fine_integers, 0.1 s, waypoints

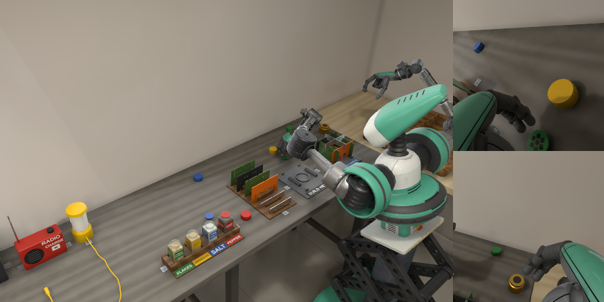R 446 -358 301, 14 45 -88, 99 -5 13, 60, tips 16 9 125, 24 84 125, 6 84 125, -10 41 66, -22 39 59. L 599 17 40, 0 0 -100, -48 -87 0, 54, tips 15 -12 124, 24 -81 125, 6 -81 126, -10 -41 66, -22 -39 60. Base. Camera -500 1246 1130, 66 -51 -56, -61 -79 0
44605,-35810,30088,-20241,-19920,-6315,6014,1551,926,12461,2421,8436,12512,642,8443,12518,-983,4055,6560,-2151,3935,5930,59943,1685,4025,30405,-7865,-43,5390,1478,-1214,12433,2398,-8106,12532,625,-8102,12563,-973,-4064,6610,-2169,-3935,5983,0,0,0

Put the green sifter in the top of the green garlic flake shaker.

44527,-35802,30081,-20187,-19762,-6330,6117,1514,860,12461,2416,8378,12507,640,8432,12493,-988,4053,6568,-2073,3944,5949,60136,2145,3704,30347,-7855,-4,5476,1526,-1170,12437,2397,-8122,12533,619,-8020,12560,-978,-4066,6546,-2155,-3936,5993,-5,48,4
